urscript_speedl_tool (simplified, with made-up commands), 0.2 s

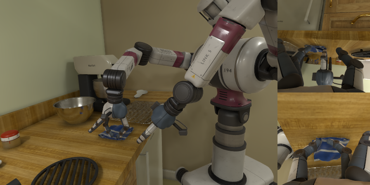R -112 318 643, -8 99 11, -96 -11 24, 16, tips 0 -17 145, 23 101 130, 0 16 147, -23 103 129. L 13 296 589, -56 74 36, -49 5 -87, 69, tips 0 44 145, 23 -103 129, 0 -43 147, -23 -103 129. Camera 347, -1 22 97, 100 5 0

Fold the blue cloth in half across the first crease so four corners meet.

right: speedl(in_tool([0.000, -0.009, 0.000, 0.00, 0.00, 0.00]), a=5)
right: rq_move(246)
right: set_thumb([0.000, 0.012, 0.000])
right: set_index([0.000, -0.005, 0.001])
right: set_middle([0.000, -0.020, 0.000])
right: set_ring([0.000, 0.000, 0.000])
left: speedl(in_tool([0.000, 0.000, 0.000, 0.00, 0.00, 0.00]), a=5)
left: rq_move(113)
left: set_thumb([0.000, 0.000, 0.000])
left: set_index([0.000, 0.000, 0.000])
left: set_middle([0.000, 0.000, 0.000])
left: set_ring([0.000, 0.000, 0.000])
